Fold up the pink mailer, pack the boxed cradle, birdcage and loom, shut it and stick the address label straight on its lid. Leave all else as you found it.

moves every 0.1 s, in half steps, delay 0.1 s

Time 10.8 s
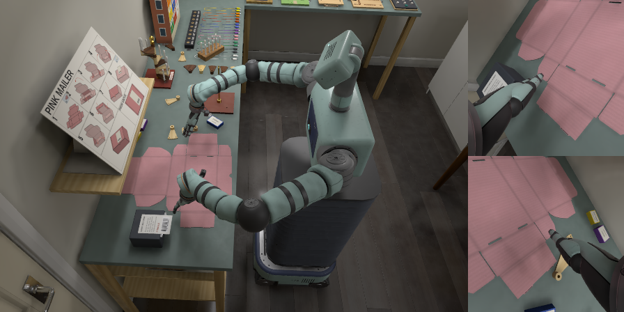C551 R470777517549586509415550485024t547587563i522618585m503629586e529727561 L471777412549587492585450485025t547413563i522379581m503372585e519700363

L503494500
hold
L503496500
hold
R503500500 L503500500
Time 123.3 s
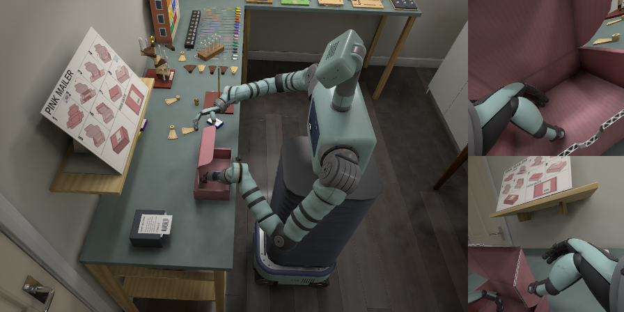C551 R475759495487549414402482505050t512508605i518570606m504570605e564757570 L486793457496594534600505496054t513494605i518427605m503428606e551769380

R496510444 Lt494501499
R495506456
R494504469 Lm498499500
R497502483t501500499 Lt495501499
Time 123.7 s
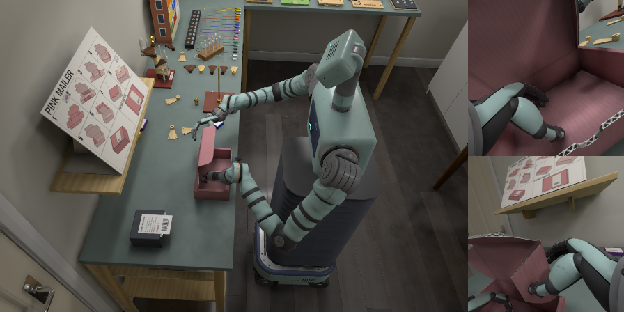C551 R474761485487549414402483505050t512508605i518570606m503570605e561761563 L486793457496594534600506496054t513494605i518427605m503427606e551770380

hold
Lt495502499
Rt502501500
Rt501501500i500498500m500497500
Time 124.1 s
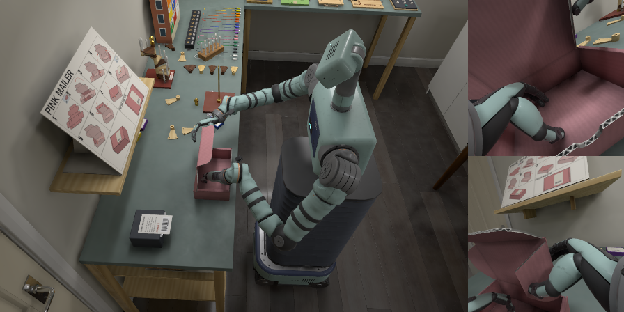C551 R474761485487549414402483505050t512508604i518570606m504570605e561762562 L486793457496594534600505496055t513494604i518427605m503427605e551769380

R497498494i500496500m500495500 Lt495501500
R497498492i500496500m500495500
R497500489i500495500m500495500
R498500487i500495500m500495500 Lm497499501
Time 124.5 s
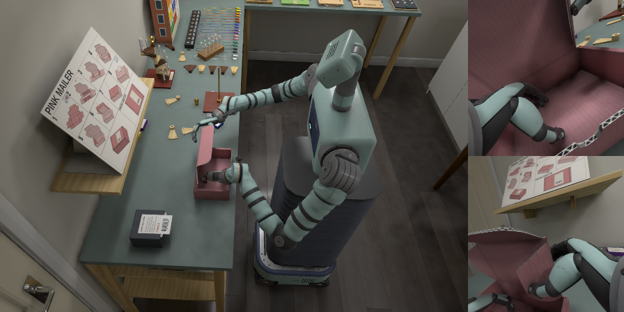C551 R474761484487549414402483505045t512508604i518566606m504565605e560762561 L486793457496594534600506496055t513494604i517427605m503427605e551770380

R497498489i500494500m500495500 Lt495501501
R497498489i500494500m500495500
R497498489i500494500m500494500
R497498489i500493500m500494500
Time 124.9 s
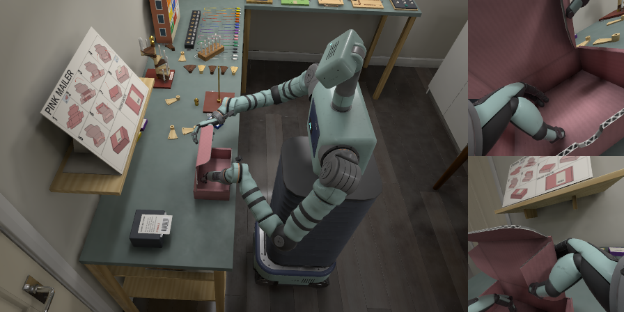C551 R474761482487549414402483505039t512508604i518560606m504560606e560763560 L486793457496594534600505496055t513494605i518427605m503427605e551769380

R496500490i500493500m500494500 Lm499499502
R496500490i500493500m500494500
R497498489i500498500m500494500
R497498489m500494499
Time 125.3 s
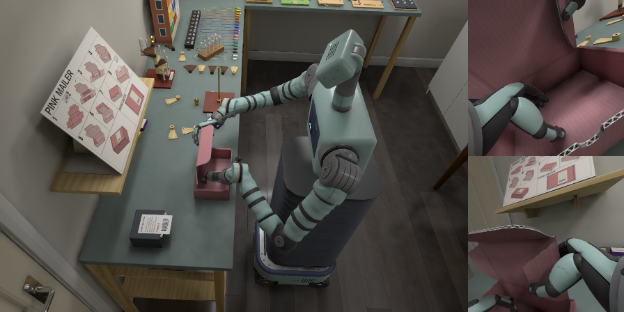C551 R473761481487549414402483505032t512508604i518553606m504553606e559763559 L486793456496594534600506496055t514494605i517427605m503427605e551769380

Rt501508500i499494498m500498499 Lm499499501
Rt502521497i499486495m500495497
Rt503532493i499480492m500492496 Lt494501499
Rt503531491i499481491m500490495 Lm499499501
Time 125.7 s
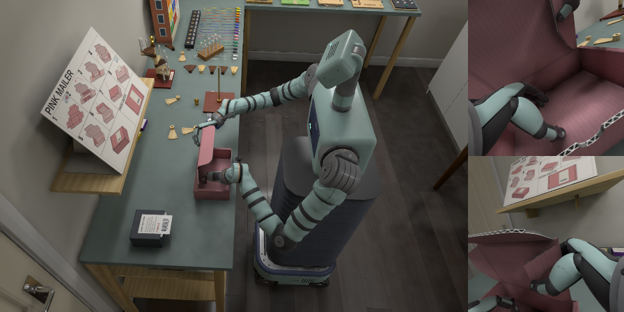C551 R473761480487549414402483505018t513517603i518547604m504548604e559764558 L486793456496594534600506496055t514494605i518427605m503427605e551770380

Rt502523492i497482491m500490496
Rt501517494i496484493m501493498 Lm499499501
Rt501511497i498486495m501495499 Lt493501500
R500500497t501512497
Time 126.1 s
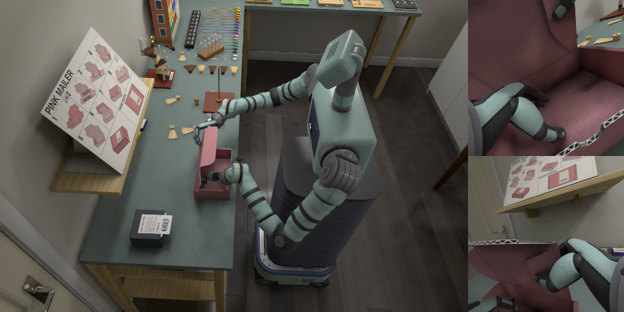C551 R473760480487549414402483505004t513526602i517541604m503543603e559764558 L486793456496594534600506496055t514494604i517427605m503427605e551770380

R498500496
Rt502517494i500486493m500495498
Rt503521492i500485491m500494497 Lt492501500
Rt504524490i500484490 Lm500500502
Rm500494496
Rt504527489i498480490m501489496
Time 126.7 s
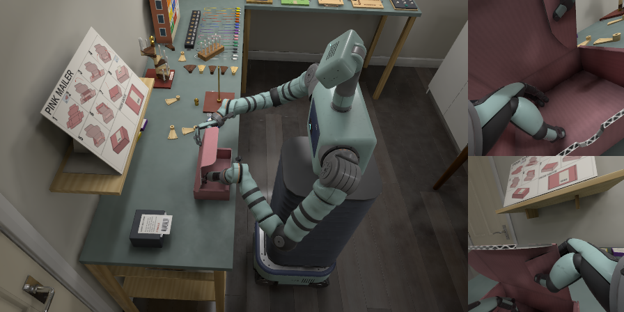C551 R473760480487549414402483505003t512525603i517540604m503542603e558764558 L486793456496594534600505496055t514494605i518427605m503427605e551770380

Lt492501499
Rt502520494i499484493m502492497
Rt501508498i499495497m500498498
Rt500501500i500502500m499502499
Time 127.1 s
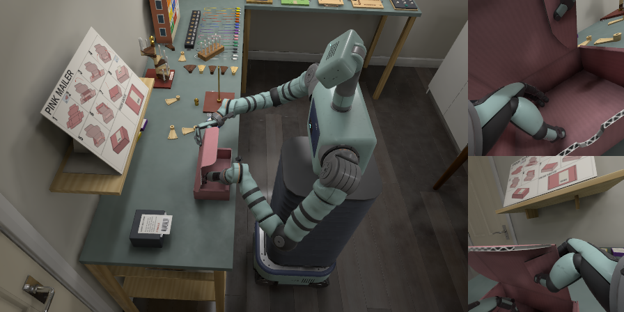C551 R473760480487549414402482505003t512524603i517539604m504540604e558764558 L486793456495594534600506497055t514494604i518427605m504427605e551770380

Rt500500499i500505501m498503499 Lt491501499
Rt500499499i500503499m499503499 Lm499500501
Rt500498499i500503499m499503499
Rt500495500i500507499m499508500
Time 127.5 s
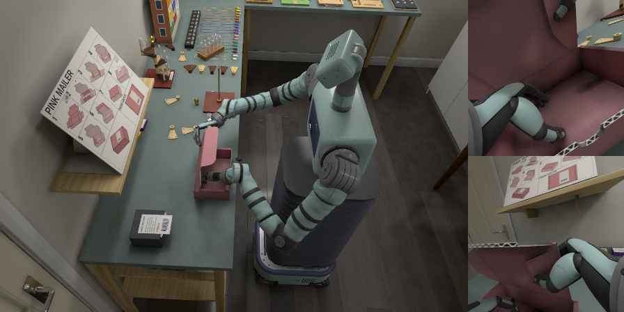C551 R473760479487549414402483505009t511522603i517543605m503544603e558764558 L486793456495594534600506497055t514494604i518427605m504427605e551770380

Rt501489501i500516500m499515501 Lt491500500
Rt502488501i500521499m499516501
Rt502489501i500518500m501512502
Ri500507501
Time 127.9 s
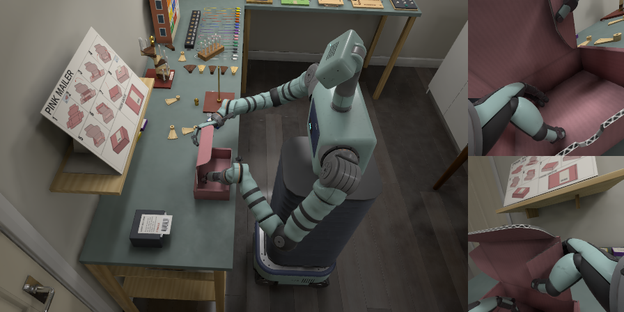C551 R473761479487549414402483505032t512513604i517557604m502557604e559764558 L486793456495594534600506497055t514494604i518427605m503427605e551770380

Ri500499501m501502501 Lt490500500
Rt501500500
Rt501502500
Rt500504500
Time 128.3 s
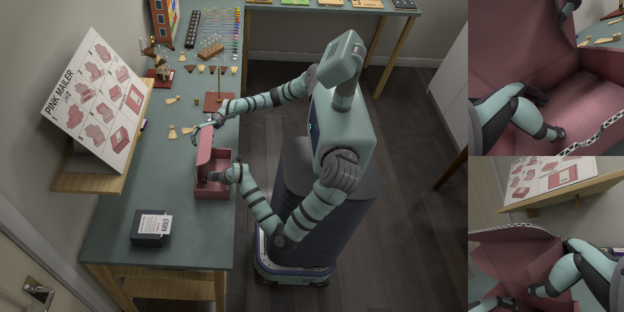C551 R473761479487549414402483505045t513506604i517564605m503563605e559764558 L486793456496594534600506497055t514494605i518427605m503427605e551770380

Rt500505500 Lt490500499
hold
Rt500505500
hold
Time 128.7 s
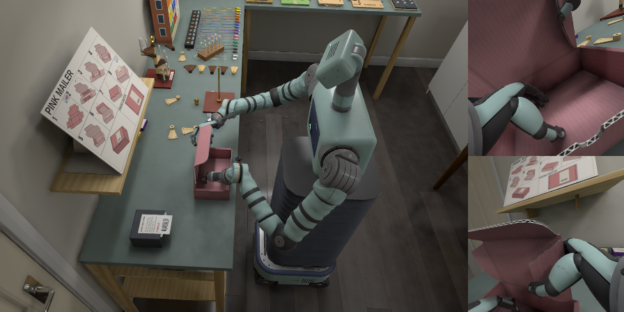C551 R473761479487549414402483505041t514509604i517563605m503563605e559764558 L486793456496594534600506497055t514494605i518427605m503427605e551770380

Rt499505500
Rt499504500
Rt499504501
Rt499505500m500499500
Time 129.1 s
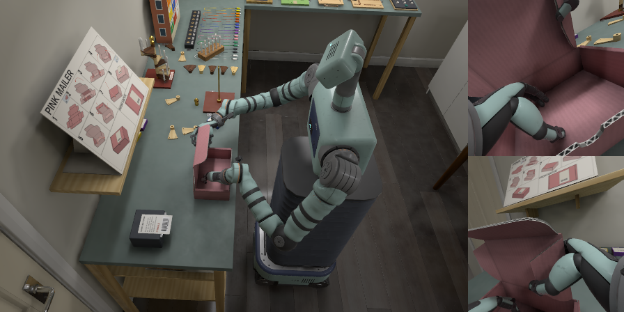C551 R473761479487549414402483505039t514512604i517563605m503563605e559764558 L486793456496594534600506497055t514494605i518427605m503427605e551770380

Rt500510499i500495500m501497500 Lt490501499
Rt500510498m501497499
R500500500t499507499 Lm500501501
R503500503500500503500t499508499i500495500m500497500
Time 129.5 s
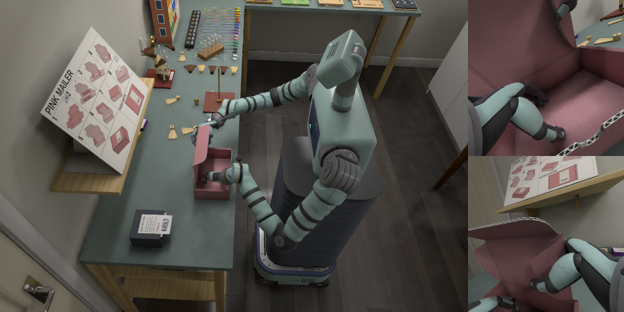C551 R473761479487549414402483505032t514516604i517561605m504561605e559764558 L486793456496594534600506497055t514494605i518427605m503427605e551770380

R506500506500500508500t499501500i500497499 Lt489500499
R507500510500500511500
R507502515t500501500i500497500m500498500
R508500524500500503500
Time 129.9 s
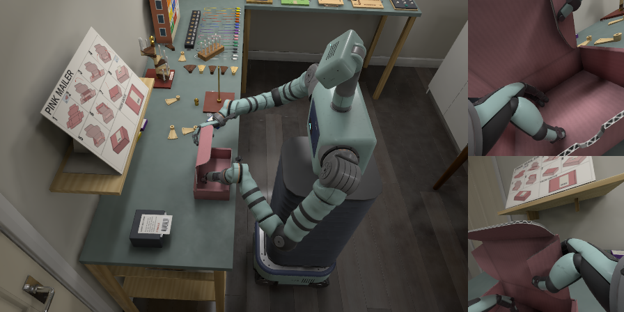C551 R474761481484549414403477505026t513519604i517558605m504558605e561764559 L486793456496594534600506497055t514494604i518427605m504427605e551770380

R506498534t501501500i500498500
R508498544
R510494556
R510492565t499500500i501500500 L503518500
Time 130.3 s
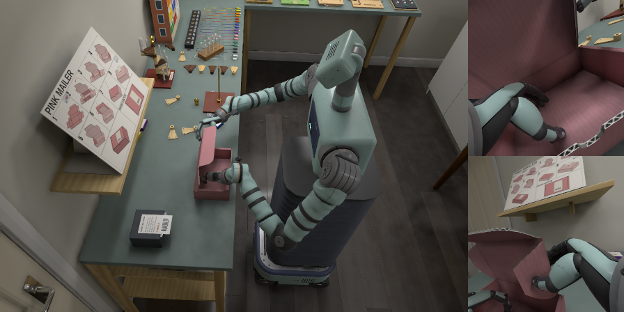C551 R476761488484548414403476505025t513519604i517557605m504557605e565761566 L486793456496594534600506497055t514494604i518427605m504427605e551770380

R508492555t499496500i500506500m500506500 L503500500
R505492538i500506500 L503484500
R503494517 L501482499
L503488497t504500501m500500499
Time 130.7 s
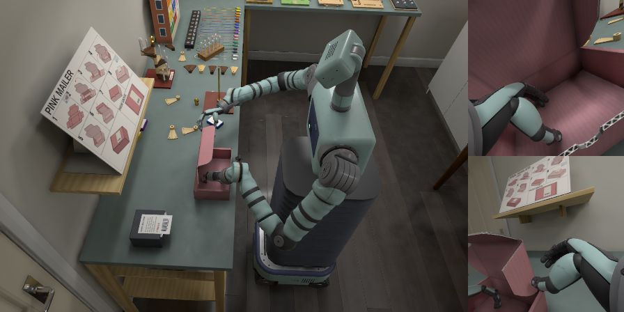C551 R478760501484548414403476505031t513517604i518561605m504561605e569753576 L486792456496594533600505497054t505494604i518427605m503428606e551770380

Lt508500501
L504494498500500500500t508500501
Lt505500500
L500498500
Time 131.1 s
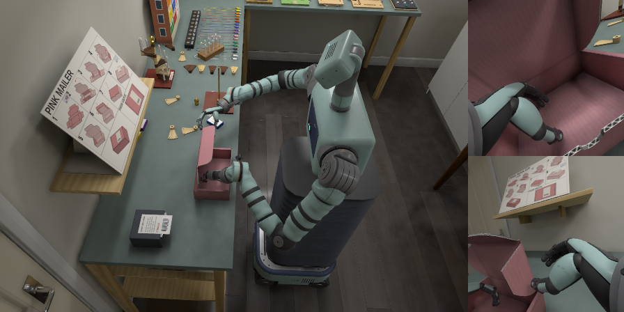C551 R478759501484548414403476505034t512516604i517563605m504563605e569753577 L486790456496594533600505497055t510494605i518427605m503428605e551770380

hold
hold
R504496498
R506496500
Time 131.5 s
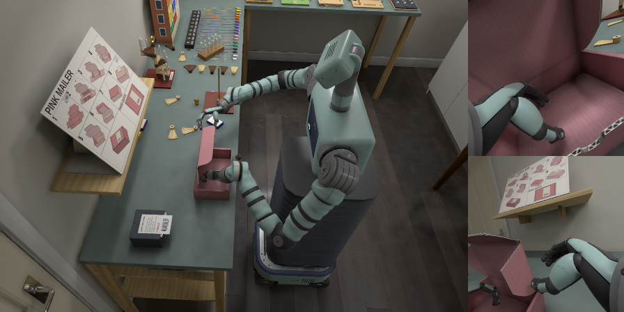C551 R478759501484548414403476505034t512516604i517563605m504563605e569753577 L486790456496594533600505497054t512494604i518427605m503428605e551770380

hold
hold
R527508495510502501500 L503494497t500497500i500502500m500502500
R552516492521504501500 L503490497503500500500t500495500i500505500m500505500
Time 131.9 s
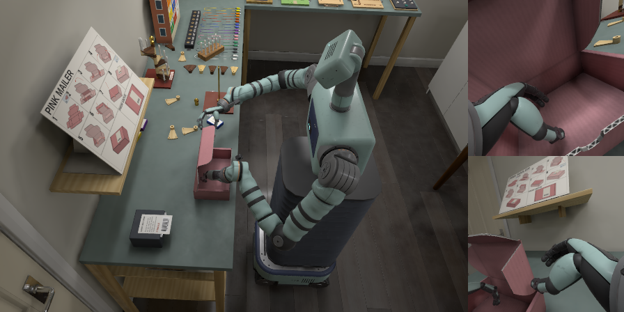C551 R479759501484548414403476505034t512516604i517563605m504563605e570752577 L486790456496594533600505497054t512494604i517427605m503428605e551770380

R566520492530504498500 L506482494506500500500t500495500i500505500
R568520490535502498500 L507474490507502501500t500495500i500505500m500505500
R553514488537498499500 L505468486507502501500t500496500i500505500m500505500
R536506482535492501500 L504464484510500501500t500496500i500505500m500505500
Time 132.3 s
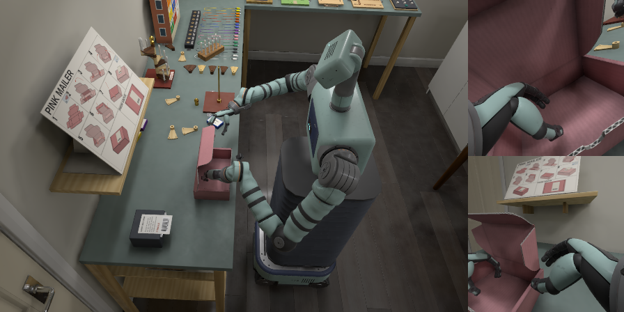C551 R493765500482568429403476502034t512516604i517563605m504563605e580757576 L487786455496593537600506496043t513489604i517433605m503433605e551769377

R522500480535488498500 L505462486511500500500t500496500i500505500m500505500
R517498480534486496500 L507462484511502500500t500496500i500505500m500505500
R514494480532484498500 L505464480511502503500t500496500i500505500m500505500e504488470
R512492479532484498500 L505466474511502503500t500496500i500505500m500505500
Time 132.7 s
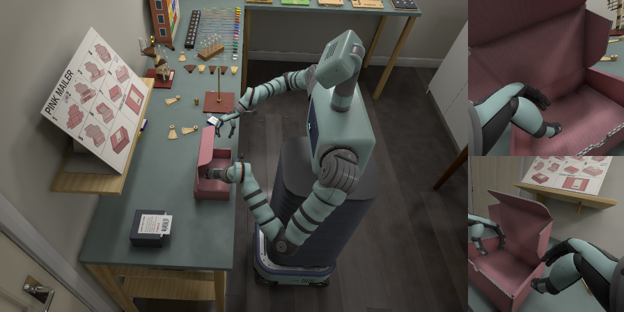C551 R498766496488585448403478487035t512516604i517563605m504563605e571753577 L487778452496589545600506496033t513484604i517439605m503439605e552767372

R511494480534484496500 L505470469513502504500t500496500i500505500m500505500
R509494479534482496500 L503476462514502505500t500496500i500505500m500505500
R511494477532482498500 L501484456513502507500t500496500i500505500m500505500
R511494477532484498500 L498490453513502507500t500496500i500505500m500505500
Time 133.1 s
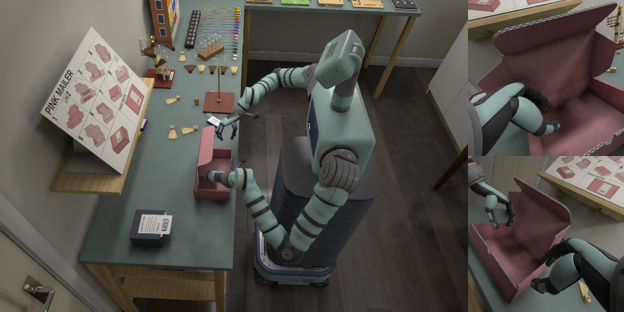C551 R499766493494594467405485472035t512516604i517563605m504563605e561748576 L488773446494585552599509495024t513480604i517444605m503445605e555765366

R507498473532484495500 L498492453511502505500t500495500i500505500m500505500
R501502467531486497500 L498494453510502507500t500495500i500505500m500505500
R483514454525488499500e438504440 L496494452511502508500t500495500i500505500m500504500
R468526441518490498500 L496494452511502508500t500495500m500503500
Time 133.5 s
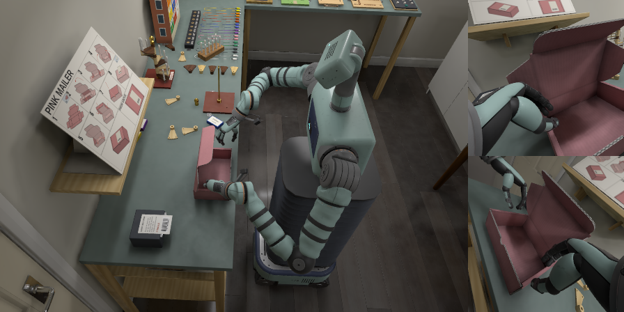C551 R501766488499600491409495458035t512516604i517563605m504563605e546744569 L487771436491580560599515495013t513475605i517450605m503450605e562762357

R459534439 L498496453513502507500t500495500
R458540443503498500500 L496496455513500507500t500498500
R469550454 L495496456513502507500t500495498i500504498m500502499
R481558465 L493494458513502507500t500498500i501500500m500500499
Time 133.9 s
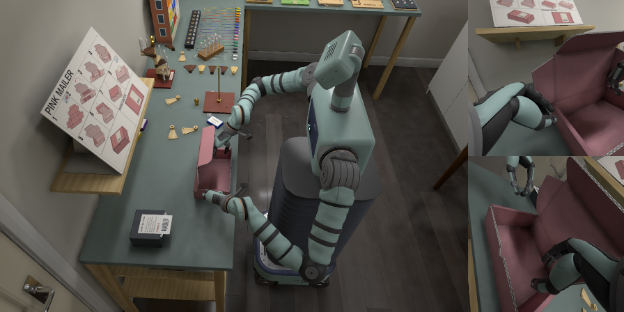C551 R491776474501600501411501454035t512516604i517563605m504563605e536749552 L485770424487572568598522495005t513470605i517453605m504453605e571756347

R490564473 L488496463513502504500i500499500m500499500
R495564479 L484500473514504503500i500498501m500499501
R498554487 L483500483514504500500
R497540494 L484500488511502500500
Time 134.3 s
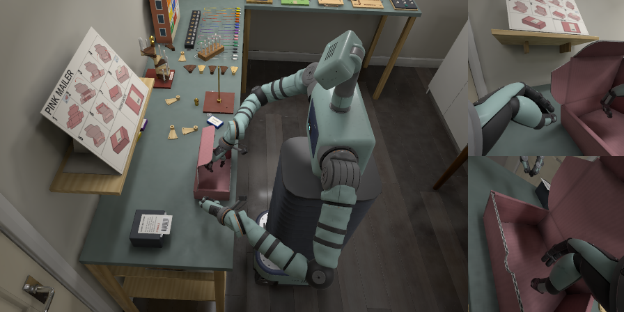C551 R488788468501600501411501454035t512516604i517563605m504563605e538754547 L483770417487565575597525495003t513468604i518454605m503453605e571751342

R501528499 L489500492507500501500
R503518503 L490498496504500501500
R503518503 L470492499
Rt501500501i501500501m500500501 L442488500
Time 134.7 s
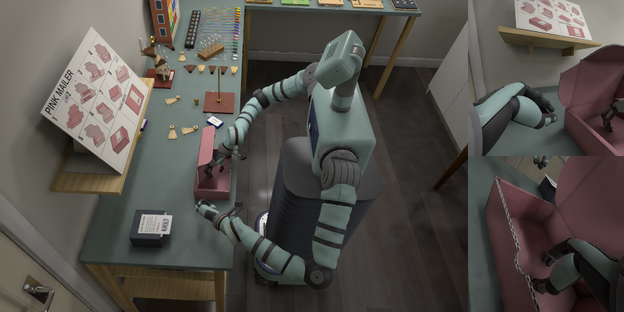C551 R488794467500600500411500454034t512516604i517563605m504563605e539756546 L479770415488560579597525496003t513468605i518453605m503453606e567748341

L417486500
L410484505
L441488532
Rt501501501i501501501 L481494557
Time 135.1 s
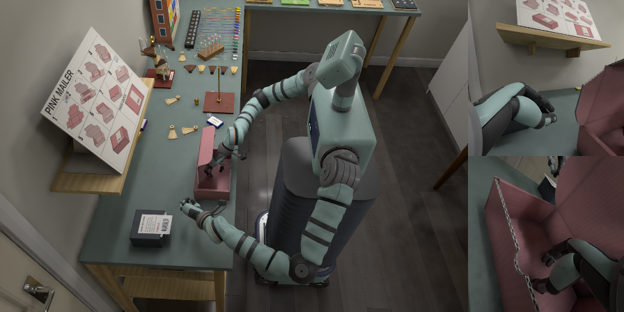C551 R488793467500600500411500454034t512515604i517562605m504562605e539756546 L463767416488559580597525496003t513468605i518453605m503453606e555748346

L521502550
Rt501502501i501502501 L547508534500500503500
Rm499501501 L553510514500500517500
Rm499501501 L550514506502500530500
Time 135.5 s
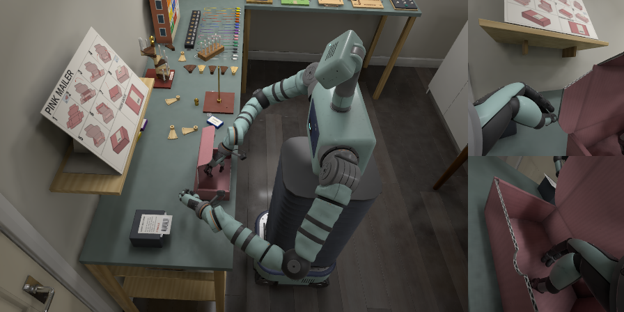C551 R488793467500600500411500454034t512516605i518562605m504562605e539756546 L466768426487560579596526496003t513468605i518453605m503453606e554751349

L550518506502500530500
Rt502501500i501502500 L550520515500500523500t500501500
Rm500502500 L540514533500502503500
L526506550500502483500
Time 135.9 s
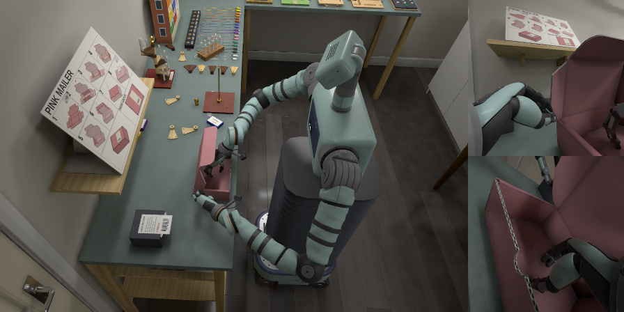C551 R488793467500600500411500454034t512516605i518562606m503562605e539756546 L477772427475555580589545496003t513468604i518452606m503453606e567758349

L508494561499500472500i500503499
L494486561498500468500
R503520503t503501500 L483486553499500475500
L481488540500500486500
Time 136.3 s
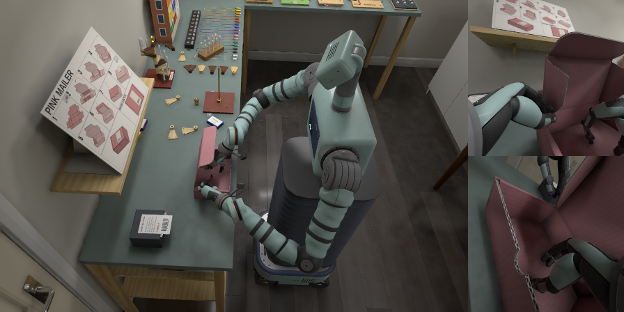C551 R488793467500600500411500454034t512516605i518563605m503563605e539756545 L480771440487559579596527496002t513468604i517455605m504453606e564768363

L495492511
L508492480500500500500m500499500
Ri500501501m501501501 L517482447503502503500i500498501e526480456
L518466426506502503500
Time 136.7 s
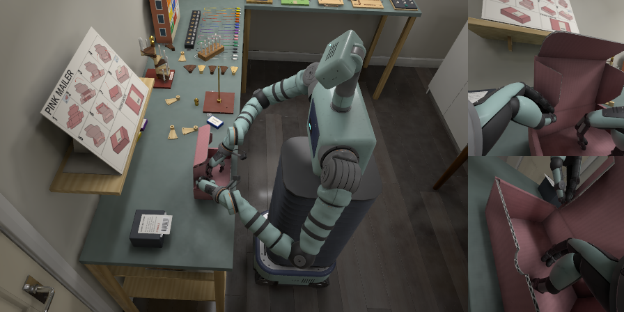C551 R488793467500600500411500454034t512516604i518563605m503563605e539756546 L479770441489560579597523496001t513468604i517456605m503454605e564768363

Rt503501501 L507454421509502503500i501498501
R503520503i499500500 L493448427511504500500i500499500
Rt504501500 L486456445511504500500
L487472468508502500500
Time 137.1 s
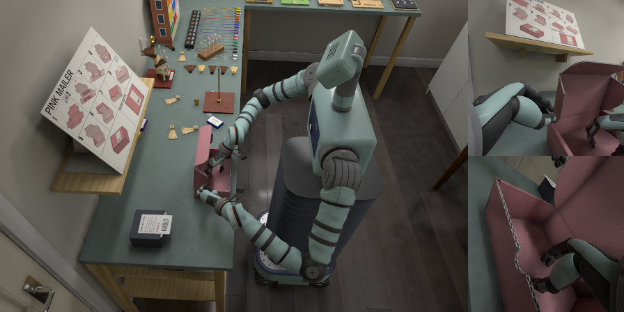C551 R488793467500600500411500454034t512516605i518563606m504563605e539756546 L480760423490554584597525495003t513468604i518453606m503453605e568754346

L491486486
hold
Rm500502501 L499498501
hold
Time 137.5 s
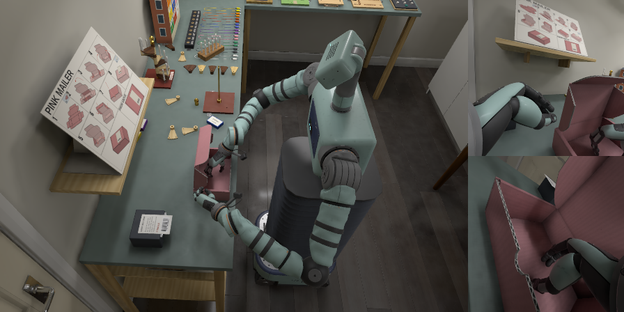C551 R488793467500600500412500453034t512516604i518563605m504563605e539756546 L479757420491552585597525496003t513468604i517453605m503453605e567753345

Rt505501501
hold
Rm499502501
Rt505501501 L499500504
R503520503500502500500
L497500503
Rt506501500
Ri499499500
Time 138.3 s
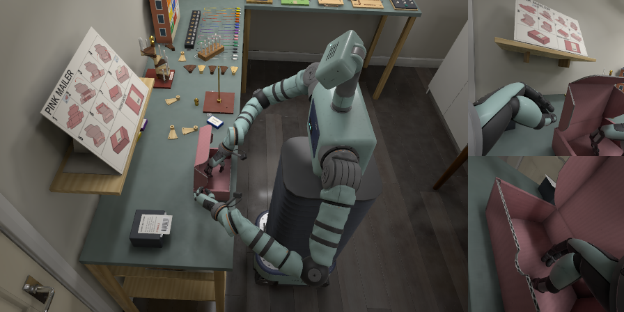C551 R488793467500600500411500454034t512516605i518563605m503563605e539756545 L479757421491552585597525496003t513468604i517453605m503453605e567753345

L494498503500500497500t500505500i500496500m500495500
Rt507501500 L483496509503500491500t500510500i500490500m500490500
R502520504 L471496516503500486500t500515500i500485500m500485500
L461498523504498482500t500518500i500482500m500484500
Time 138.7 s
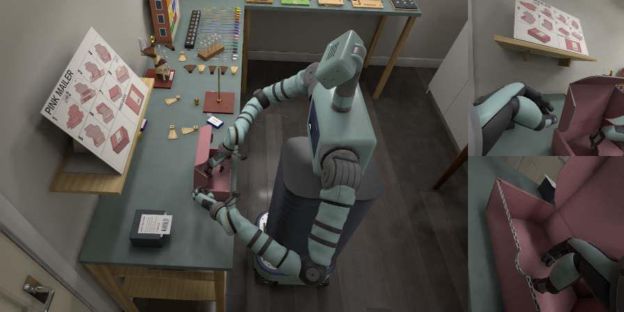C551 R488793467500600500411499454034t512516604i517563605m503563605e539756546 L477757422492551586597522496010t513472604i517450605m503449605e565753346

Ri500499500m500502500 L462498533504498482500t500516500i500485500m500485500
L477504547501500487500
Rt508501501 L490510557500500494500t500505500
L497510558
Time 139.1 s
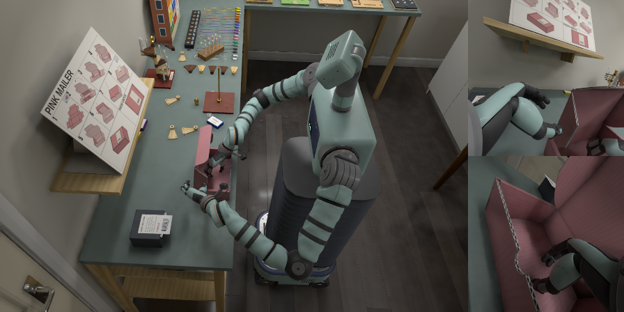C551 R488793467500600500411500453035t512515604i518562605m503563605e539756546 L471758429498550587599510496047t513490605i518431605m503431605e555752350

Rt507502501m501501501 L500508552
L499506544e491526536
L498502531
Rt507502500 L499500516
